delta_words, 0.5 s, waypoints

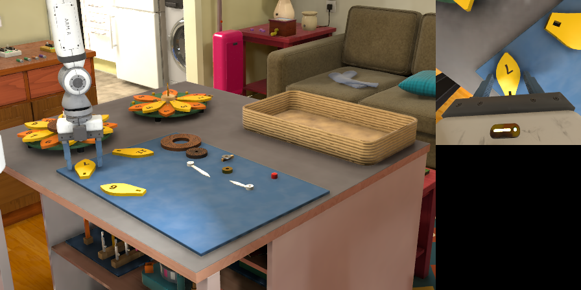R -360 599 1440, 1 100 0, 98 -1 18, 66. Base. Camera 625, -1 36 93, 100 2 0

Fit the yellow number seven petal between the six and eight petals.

R down 3 tipaway 0 close 40 B500500500
